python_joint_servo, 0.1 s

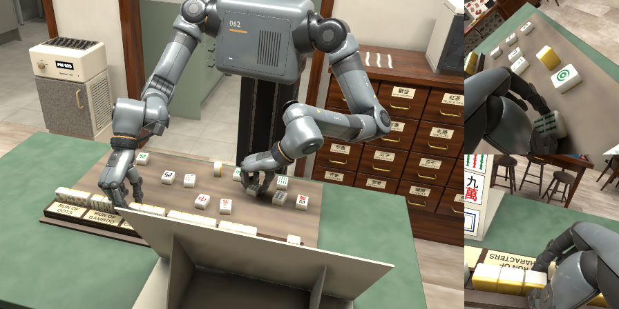R joints 36 16 -24 83 19 -70 48, 700 -90 56, 2 34 -94, 99 -15 -4, 9, tips 16 28 123, 25 62 125, 6 45 63, -13 42 57. L joints 13 40 -18 118 73 -82 -41, 471 139 30, -1 -5 -100, -15 99 -5, 14, tips 16 -25 123, 25 -66 125, 6 -45 63, -14 -43 56. Torso joints 613. Base. Camera 1302 377 675, -79 -29 -53, -37 93 5
right.servo_j([0.630, 0.278, -0.415, 1.445, 0.339, -1.220, 0.846])
right.gripper.move(0.009)
right.move_thumb(0.016, 0.028, 0.123)
right.move_index(0.025, 0.062, 0.125)
right.move_middle(0.006, 0.045, 0.063)
right.move_ring(-0.013, 0.042, 0.057)
left.servo_j([0.219, 0.690, -0.310, 2.068, 1.269, -1.434, -0.713])
left.gripper.move(0.014)
left.move_thumb(0.016, -0.025, 0.123)
left.move_index(0.025, -0.066, 0.125)
left.move_middle(0.006, -0.045, 0.063)
left.move_ring(-0.014, -0.043, 0.056)
torso.move(0.613)
base.move(0.000, 0.000, 0.000)

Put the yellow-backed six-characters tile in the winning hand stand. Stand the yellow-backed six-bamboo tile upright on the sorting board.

right.servo_j([0.629, 0.278, -0.415, 1.447, 0.339, -1.223, 0.847])
right.gripper.move(0.012)
right.move_thumb(0.016, 0.027, 0.123)
right.move_index(0.025, 0.063, 0.125)
left.servo_j([0.216, 0.691, -0.309, 2.071, 1.268, -1.433, -0.712])
left.gripper.move(0.016)
left.move_thumb(0.017, -0.024, 0.123)
left.move_index(0.025, -0.068, 0.125)
left.move_ring(-0.013, -0.042, 0.057)
